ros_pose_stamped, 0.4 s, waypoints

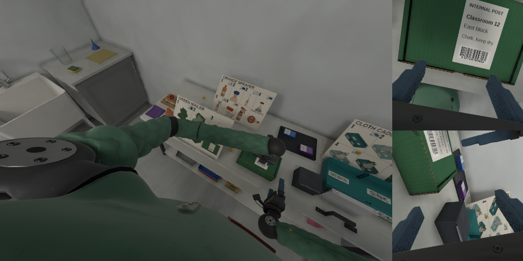R 462 -278 139, 95 -16 -26, 26 -4 97, 99. L 575 -175 153, 21 -3 -98, -17 -99 0, 84. Base. Camera 129 22 895, 53 24 -81, 40 -92 -1
right_pose: {position: {x: 0.4622, y: -0.2779, z: 0.1390}, orientation: {x: 0.603, y: 0.515, z: 0.393, w: 0.465}}
right_gripper: {position: 0.0990}
left_pose: {position: {x: 0.5752, y: -0.1754, z: 0.1527}, orientation: {x: 0.991, y: -0.083, z: 0.104, w: 0.008}}
left_gripper: {position: 0.0840}
base: {forward: 0.0000, left: 0.0000, turn_left: 0.000}

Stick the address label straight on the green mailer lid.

right_pose: {position: {x: 0.4620, y: -0.2775, z: 0.1391}, orientation: {x: 0.603, y: 0.515, z: 0.393, w: 0.465}}
left_pose: {position: {x: 0.5560, y: -0.1126, z: 0.2067}, orientation: {x: 0.975, y: -0.082, z: 0.204, w: 0.016}}
left_gripper: {position: 0.1054}
base: {forward: -0.0001, left: 0.0000, turn_left: 0.000}
